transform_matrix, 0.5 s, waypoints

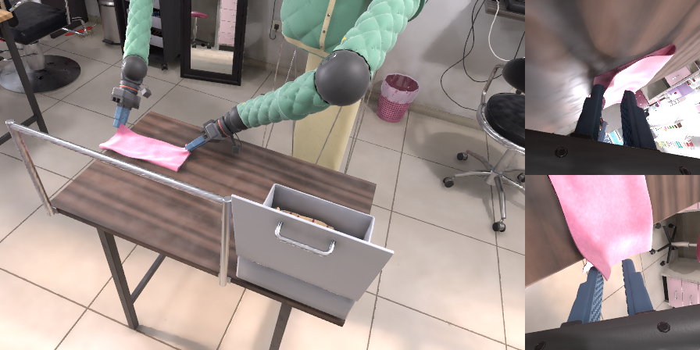R 708 -419 793, 64 23 -73, 70 20 68, 22. L 621 -150 793, 62 -54 -57, 76 22 61, 20. Camera 1330 587 1653, -62 -38 -69, -60 80 10
right matrix: -0.303 0.704 0.642 0.708 0.952 0.199 0.232 -0.419 0.036 0.682 -0.731 0.793; gripper: 0.022
left matrix: 0.206 0.760 0.617 0.621 0.809 0.223 -0.544 -0.150 -0.551 0.611 -0.568 0.793; gripper: 0.020

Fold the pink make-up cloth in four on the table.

right matrix: -0.322 0.734 0.598 0.674 0.945 0.210 0.251 -0.431 0.058 0.646 -0.761 0.831
left matrix: 0.149 0.796 0.587 0.585 0.819 0.234 -0.524 -0.117 -0.554 0.559 -0.617 0.838
